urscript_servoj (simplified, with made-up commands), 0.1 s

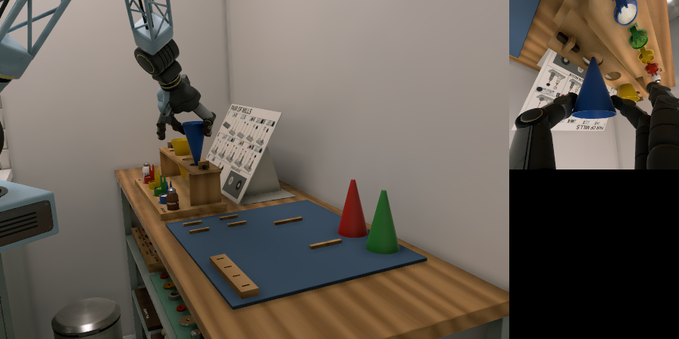R joints 60 36 74 127 -93 22 -21, 717 57 231, 61 20 -77, -26 96 5, 53, tips 0 -39 176, 30 99 175, 0 37 178, -30 94 176. Torso joints 525. Base. Camera -261 -901 411, 78 59 -22, 60 -80 -4
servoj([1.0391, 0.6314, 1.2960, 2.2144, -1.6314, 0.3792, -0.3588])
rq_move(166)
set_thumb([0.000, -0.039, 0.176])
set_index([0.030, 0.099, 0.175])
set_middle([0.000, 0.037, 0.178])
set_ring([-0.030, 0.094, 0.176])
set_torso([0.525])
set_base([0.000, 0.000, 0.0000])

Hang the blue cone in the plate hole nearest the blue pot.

servoj([0.9914, 0.7262, 1.2469, 2.2396, -1.8778, 0.4373, -0.1688])
rq_move(191)
set_thumb([0.000, -0.027, 0.173])
set_index([0.030, 0.098, 0.175])
set_middle([0.000, 0.018, 0.174])
set_base([0.000, 0.000, -0.0004])
